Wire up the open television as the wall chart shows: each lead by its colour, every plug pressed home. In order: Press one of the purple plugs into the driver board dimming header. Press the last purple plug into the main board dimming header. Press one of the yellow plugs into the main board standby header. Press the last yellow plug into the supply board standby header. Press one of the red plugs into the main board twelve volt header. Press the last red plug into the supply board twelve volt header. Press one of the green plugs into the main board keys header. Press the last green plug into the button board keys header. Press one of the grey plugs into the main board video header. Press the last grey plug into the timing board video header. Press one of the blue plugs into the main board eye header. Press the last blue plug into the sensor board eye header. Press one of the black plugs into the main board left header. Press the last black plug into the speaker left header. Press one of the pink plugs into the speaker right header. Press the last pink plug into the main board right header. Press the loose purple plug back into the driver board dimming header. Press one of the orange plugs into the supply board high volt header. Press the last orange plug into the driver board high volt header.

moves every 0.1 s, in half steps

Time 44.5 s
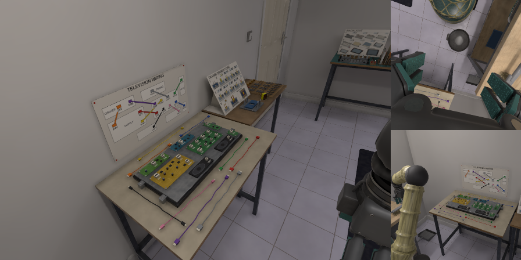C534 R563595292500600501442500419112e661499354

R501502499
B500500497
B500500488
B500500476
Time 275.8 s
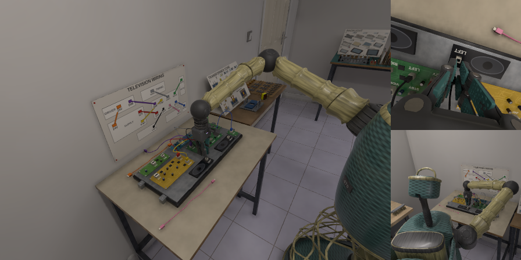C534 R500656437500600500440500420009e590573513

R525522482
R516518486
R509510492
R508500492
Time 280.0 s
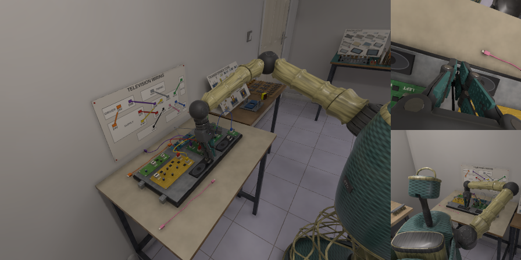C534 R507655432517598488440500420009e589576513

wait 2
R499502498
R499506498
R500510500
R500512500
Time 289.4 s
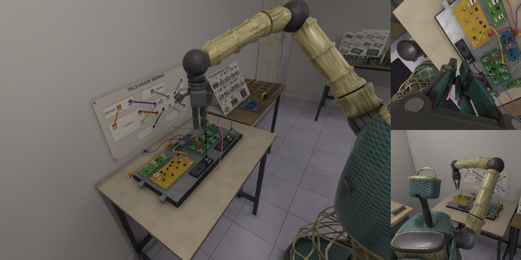C534 R500598415499600499503501600009e597521478

R557470591503590497500
R559488579503592497500e585456509
R560496567504592498500e579466511
R564498557502590499500e568500546
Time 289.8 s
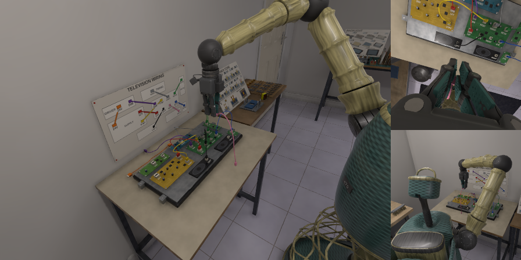C534 R513595431500600500566501576009e616513483

R567498547502588499500e565510552
R567502543501586497500e569492527
R567506527501580497500e561504534
R565516513502574499500e543538564
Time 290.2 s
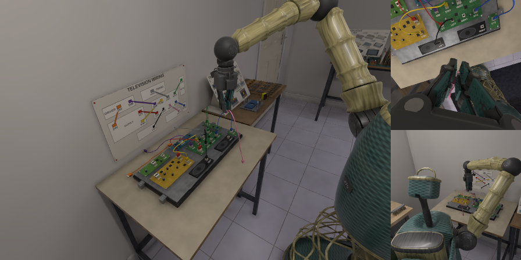C534 R528596439499600500597501523009e631515493

R553544512502558499500e522550565
R538568512499540498500e509534540
R531578515499520498500e508524527
R530576528e514528531
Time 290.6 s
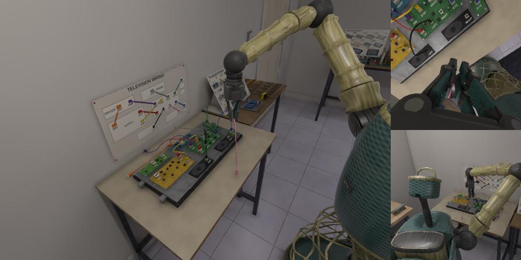C534 R536611443500600500600500497009e635523503

R536568563500494500500e533546551
R539560594500480500500e555566570
R531566604500454500500e551588580
R517582602500426500500e534600577
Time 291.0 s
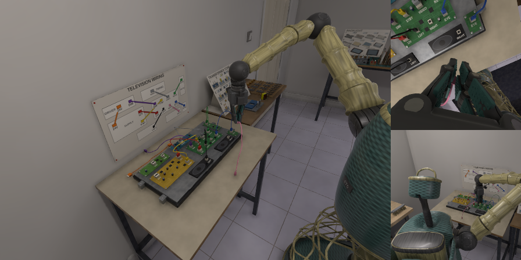C534 R543626463500600499597501523009e644537518

R502596584502410499500e510596563
R495604559503404501500e494582546
R495590533501420502500
R497566512501448502507
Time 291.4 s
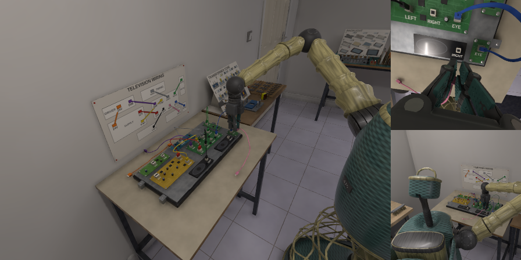C534 R542645474500600499569500572009e644555529

R498542501501472502500
R499526498
R499516498500498500500
R499510498
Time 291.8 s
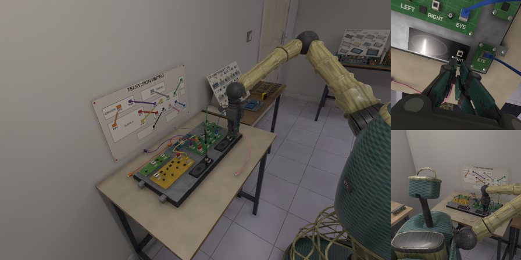C534 R542652474500600500560500580009e642558529

hold
hold
R491510509
R480520515
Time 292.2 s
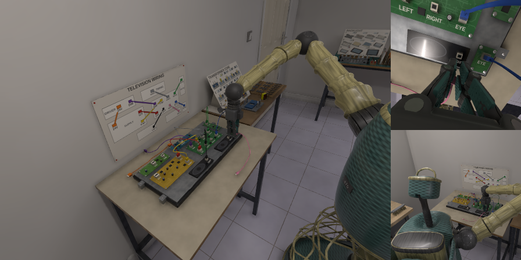C534 R540654476500600500560500580009e641558529

R475526518
R477524517
R485516511
R492510506
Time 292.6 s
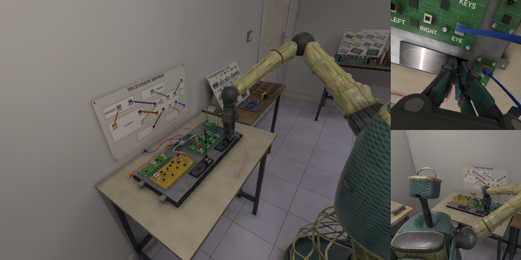C534 R536659479500600499560500580009e637559529

R492500506
R492494506
R492492506
R490492507
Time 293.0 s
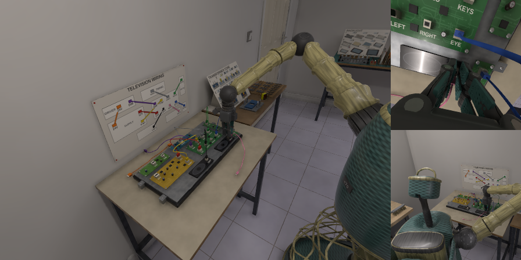C534 R534658480500600499560501580010e636559529

R492494506
R492498506
hold
hold
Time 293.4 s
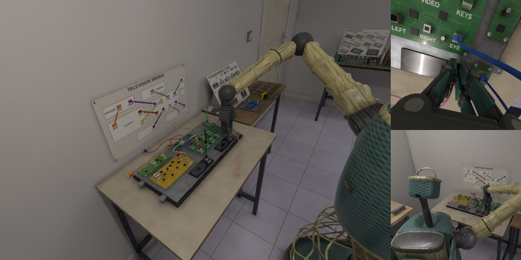C534 R533658481500600499560501580010e636559529

hold
hold
R496500502
R495498502503500501490
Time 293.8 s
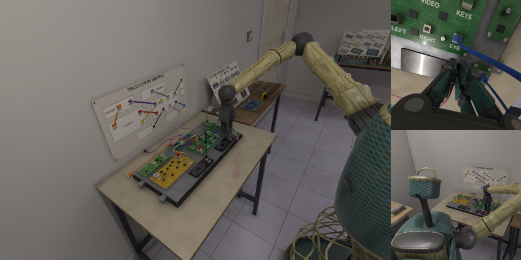C534 R533658481500600499560500580010e636559529

R495488502
R496480502
R495482504
R495492502
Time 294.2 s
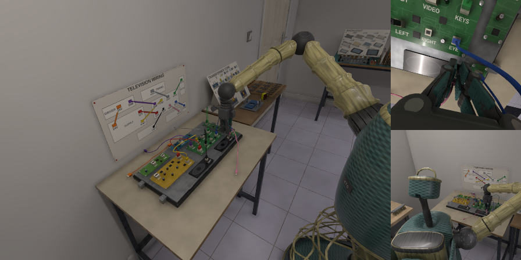C534 R532655482500600500560500580009e636558528

R493500503
R495504502
hold
hold
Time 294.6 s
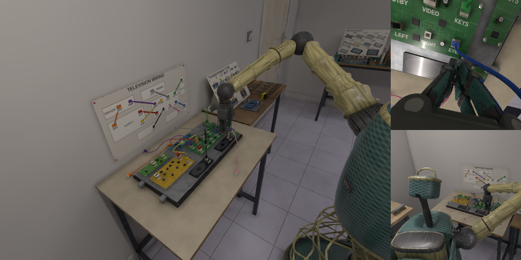C534 R531655482500600500560500580009e635558528

hold
R499506498503500497500
R498514496
R499518498498500501500
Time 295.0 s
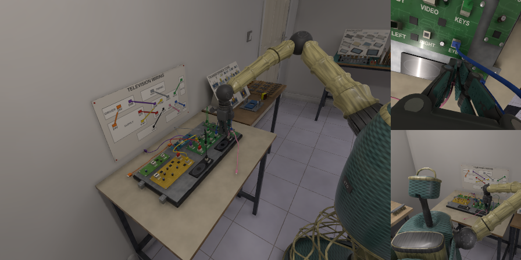C534 R531657482502600501560498580009e633557527

R501518502492500508500
R503520501
R500518500502500499500
hold
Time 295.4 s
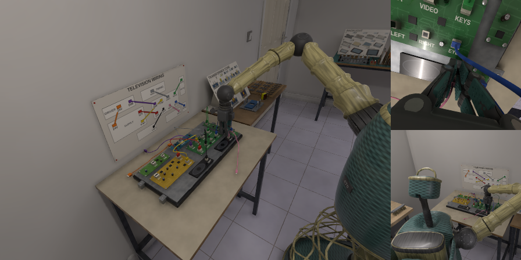C534 R531659482501600499560500580009e634560528

hold
hold
R500502500
R499498498
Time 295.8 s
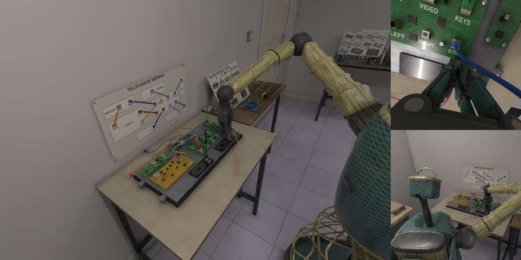C534 R531659482500600499560500580009e634559528

R499496498
hold
hold
R500496500500502500510
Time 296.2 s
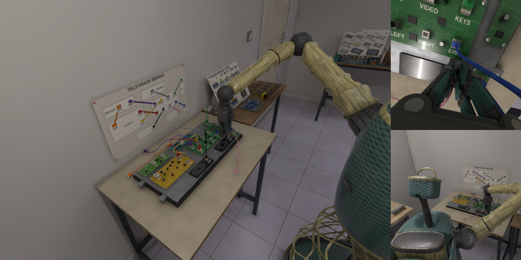C534 R531658482500600500560500580010e634559528

hold
R499498498500500500500
hold
R500496500
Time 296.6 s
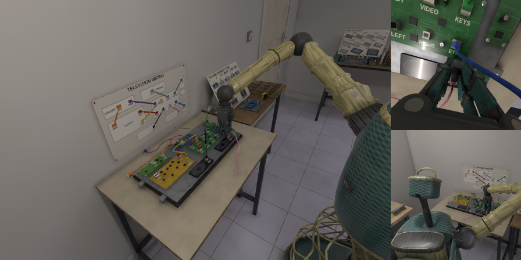C534 R531658482500600500560500580019e634559528

R502486499
R499472494
R498456486
R496436476
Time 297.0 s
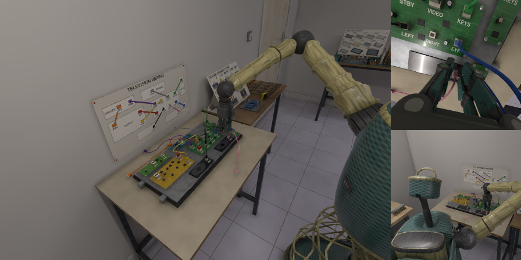C534 R531651481500600500560500580019e635557527

R495414465
R495404463500496500500e504466483
R495400469500486500500e507472486
R496408471499470498521
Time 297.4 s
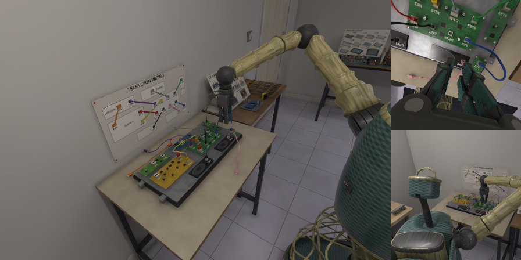C534 R530632474499600500556500583019e637550524

R497424464499448498500
R495444450500430500500
R496462436500418500500
R501478428500412500500
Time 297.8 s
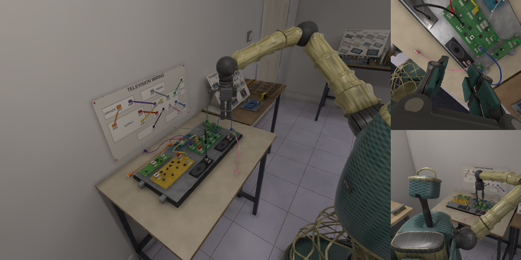C534 R530619464500600500510500600040e634546521

R506492425497410499500
R510498428497412499500
R512500429498412501500
R514500428498410501500
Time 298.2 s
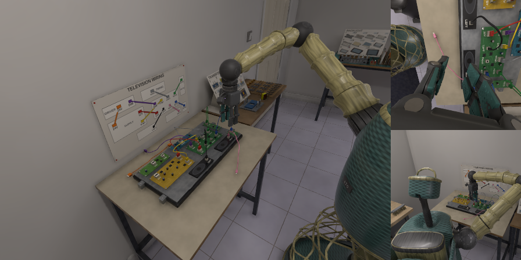C534 R532618446500600500438500578040e627546519

R517500429498410501500
R518506433497412499500e468514497
R521516438497412499500e467520499
R521536443492420501500
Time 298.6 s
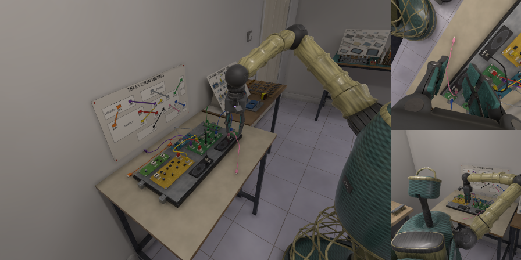C534 R536621431500600500402500522040e620548517

R517556444481436502500
R513572450468456501500
R509584457454476500500
R506590464445490498500
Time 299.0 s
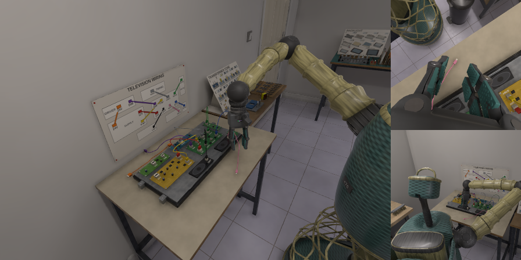C534 R539637421502597474400500492040e617561523

R503590472442498497500
R502586484444502496500
R503578497446504496500
R502560504453504497500
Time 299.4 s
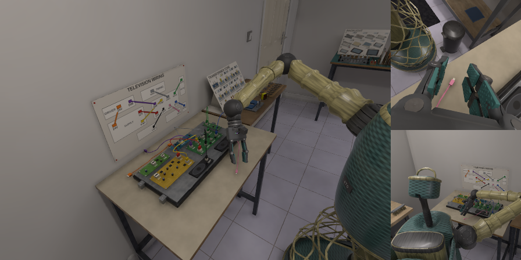C534 R539655418506579438400501492040e622585533

R501540506469502498500
R500522504482502499500
hold
R500502500
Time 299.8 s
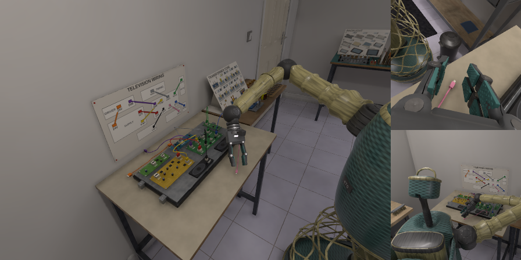C534 R539658418505571430400500492040e626594536

hold
hold
R499502498506508499483
R497506497515518500500
R496512495524528500500
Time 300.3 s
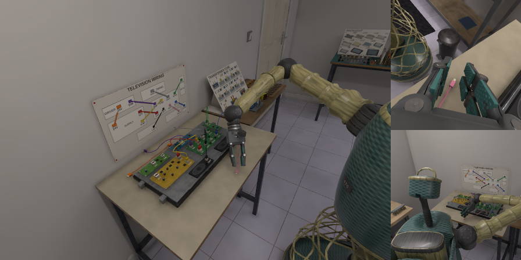C534 R539659419503573432400500497028e626592536

R493516494530534498500
R494514496529532496500
R496514495524528496500
R497520497516518497500
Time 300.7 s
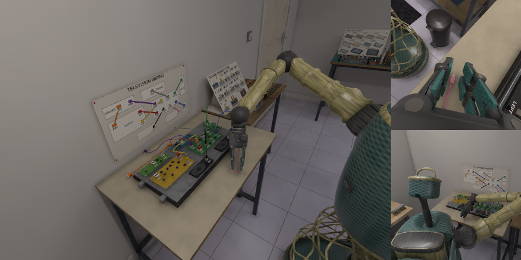C534 R537663418489586450403501523023e622581532

R499526498508508499500
R500526500504504500500
R500522500
R500512500
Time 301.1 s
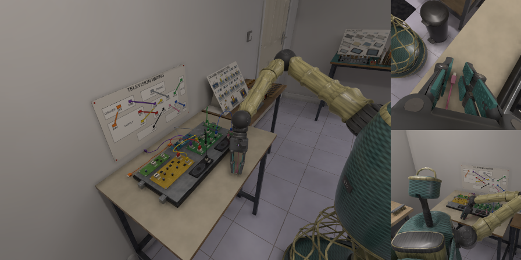C534 R537668418487588454404500527023e619580531

hold
hold
hold
R501498497
R500498496500498500485
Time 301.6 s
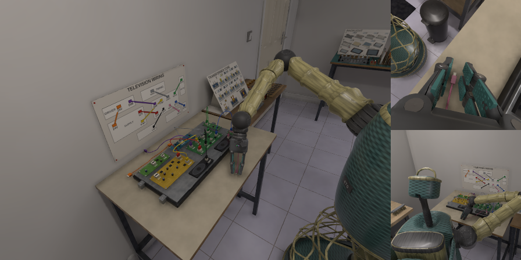C534 R537669418487588455404500527023e619580531

hold
hold
hold
R500496500
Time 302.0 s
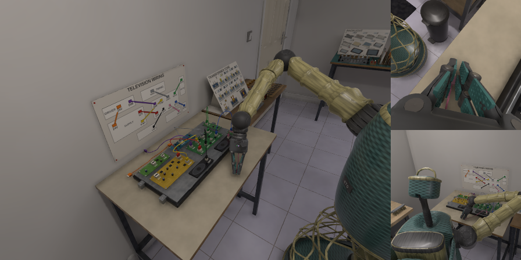C534 R537669417488588454403500526009e618580530

R498482501502500499500
R495464504505500498495
R492432512514502496495
R486406524523506492495
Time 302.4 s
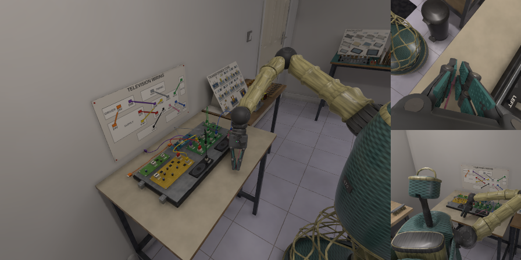C534 R536661419489590459404500527009e619575529

R478392538534518487500
R470388550540536482500
R462388563539562480500e489396446
R457390571534582478500
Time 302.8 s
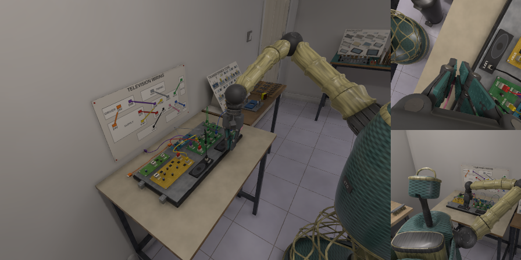C534 R530636430492599486415501553009e619555521

R459400579523590479500
R460418583515594485500
R466448587509596491500
R470478590505596496500
